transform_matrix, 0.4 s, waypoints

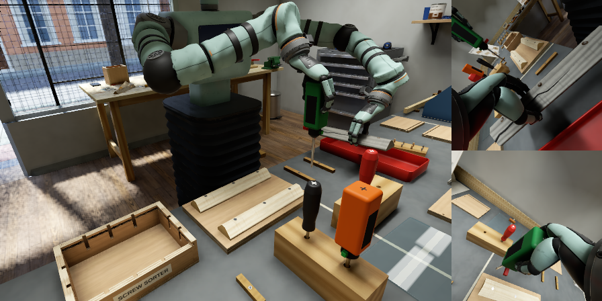R 536 -53 1078, 3 13 -99, 99 -17 1, 37, tips 8 16 104, 19 63 105, 4 67 105. L 514 201 912, 0 0 -100, 0 100 0, 42, tips 13 -11 104, 18 -65 105, 3 -66 105. Base. Camera 901 -558 1251, -75 51 -43, 58 82 -5
right matrix: 0.167 0.985 0.029 0.536 0.977 -0.170 0.127 -0.053 0.130 0.007 -0.991 1.078; gripper: 0.037; thumb: 0.008 0.016 0.104; index: 0.019 0.063 0.105; middle: 0.004 0.067 0.105
left matrix: -1.000 0.000 0.003 0.514 0.000 1.000 0.000 0.201 -0.003 0.000 -1.000 0.912; gripper: 0.042; thumb: 0.013 -0.011 0.104; index: 0.018 -0.065 0.105; middle: 0.003 -0.066 0.105
base: 0.000 0.000 0.000

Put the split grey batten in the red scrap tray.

right matrix: 0.168 0.985 0.029 0.537 0.977 -0.170 0.127 -0.052 0.130 0.007 -0.991 1.079; gripper: 0.022; thumb: 0.010 0.040 0.097; index: 0.017 0.047 0.101; middle: 0.004 0.058 0.103
left matrix: -1.000 -0.001 0.007 0.515 -0.001 1.000 0.001 0.202 -0.007 0.001 -1.000 0.912; gripper: 0.027; thumb: 0.015 -0.041 0.097; index: 0.018 -0.046 0.100; middle: 0.003 -0.054 0.102
base: 0.018 0.092 -0.002
